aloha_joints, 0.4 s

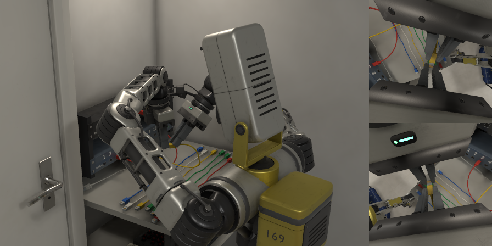R joints 76 54 -42 123 99 -85 6, 396 -126 206, 30 57 -77, 89 -47 0, 13. L joints 121 -3 -97 67 127 -90 -49, 413 -93 205, -6 -10 -99, -88 47 0, 10. Torso joints 326. Base. Camera -525 983 832, 58 -73 -37, -78 -63 0
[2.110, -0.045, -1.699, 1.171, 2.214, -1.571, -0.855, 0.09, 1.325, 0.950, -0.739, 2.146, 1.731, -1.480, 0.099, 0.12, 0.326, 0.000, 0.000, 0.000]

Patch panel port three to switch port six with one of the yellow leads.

[2.109, -0.048, -1.699, 1.164, 2.214, -1.573, -0.857, 0.23, 1.324, 0.950, -0.739, 2.145, 1.734, -1.479, 0.099, 0.00, 0.326, 0.000, 0.000, 0.000]
